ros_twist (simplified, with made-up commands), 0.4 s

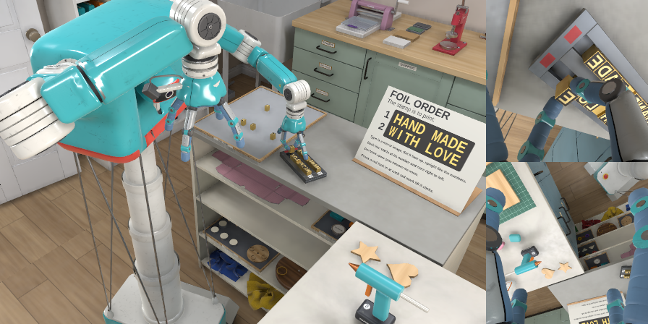R 381 -300 524, 0 0 -100, 0 100 0, 126, tips 0 -73 123, 72 0 123, 0 72 123, -72 0 123. L 388 364 63, 0 -1 -100, 67 74 0, 14, tips 0 13 124, 89 0 114, 0 -14 124, -89 0 114. Base. Camera 699 -923 990, -29 74 -61, 93 36 1

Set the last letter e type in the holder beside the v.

right_twist: {linear: {x: 0.000, y: 0.000, z: 0.000}, angular: {x: 0.00, y: 0.00, z: 0.00}}
right_gripper: {position: 0.126}
right_thumb: {thumb_x: 0.000, thumb_y: 0.000, thumb_z: 0.000}
right_index: {index_x: 0.000, index_y: 0.000, index_z: 0.000}
right_middle: {middle_x: 0.000, middle_y: 0.000, middle_z: 0.000}
right_ring: {ring_x: 0.000, ring_y: 0.000, ring_z: 0.000}
left_twist: {linear: {x: -0.001, y: -0.003, z: -0.017}, angular: {x: 0.00, y: 0.00, z: 0.00}}
left_gripper: {position: 0.000}
left_thumb: {thumb_x: 0.000, thumb_y: 0.000, thumb_z: 0.000}
left_index: {index_x: 0.000, index_y: 0.000, index_z: 0.000}
left_middle: {middle_x: 0.000, middle_y: 0.000, middle_z: 0.000}
left_ring: {ring_x: 0.000, ring_y: 0.000, ring_z: 0.000}
cmd_vel: {linear: {x: 0.000, y: 0.000}, angular: {z: 0.000}}
